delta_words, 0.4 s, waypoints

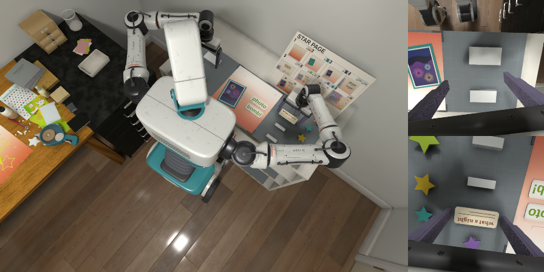R 464 1109 482, 0 100 0, -77 0 64, 115. L 17 1000 751, 0 100 0, -87 0 49, 128. Base. Camera 1152, 1 95 32, 100 -1 0

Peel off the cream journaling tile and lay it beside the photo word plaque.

R right 0 tipaway 0 close 20 B500500500
